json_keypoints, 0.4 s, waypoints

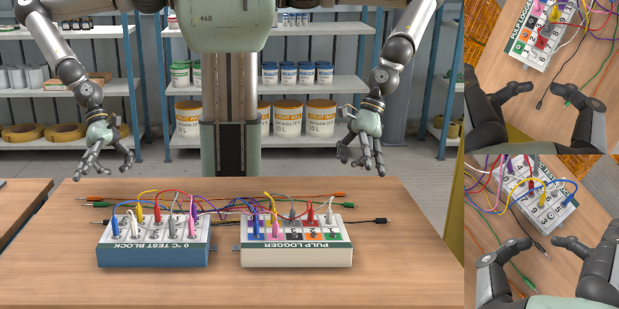R 444 -282 158, 50 37 -78, 76 -62 20, 28, tips 0 -24 129, 23 103 129, 0 22 130, -23 103 129. L 452 322 182, 34 -38 -86, -90 -41 -17, 25, tips 0 22 129, 23 -102 130, 0 -20 131, -23 -101 131. Base. Camera 1563 67 671, -92 -3 -38, -3 100 -2
{"right": {"points": [384.1, -326.0, 252.2, 426.3, -267.2, 153.6, 462.6, -296.5, 163.2], "thumb": [0.0, -23.5, 128.8], "index": [23.0, 102.6, 129.2], "middle": [0.0, 21.8, 130.1], "ring": [-23.0, 102.5, 129.0]}, "left": {"points": [411.4, 368.0, 285.5, 431.7, 313.3, 178.3, 471.7, 331.5, 185.9], "thumb": [0.0, 22.2, 129.3], "index": [23.0, -102.0, 129.6], "middle": [0.0, -20.1, 130.7], "ring": [-23.0, -100.8, 130.8]}, "base": [0.0, 0.0, 0.000]}

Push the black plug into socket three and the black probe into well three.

{"right": {"points": [410.4, -321.6, 225.4, 418.7, -291.6, 107.0, 461.5, -311.3, 114.6], "thumb": [0.0, -23.6, 128.7], "index": [23.0, 102.9, 129.0], "middle": [0.0, 21.9, 130.1], "ring": [-23.0, 102.7, 128.7]}, "left": {"points": [422.6, 404.0, 238.3, 419.2, 392.5, 116.8, 461.8, 401.9, 122.8], "thumb": [0.0, 21.9, 129.2], "index": [23.0, -101.5, 129.7], "middle": [0.0, -20.8, 130.7], "ring": [-23.0, -103.6, 128.0]}}
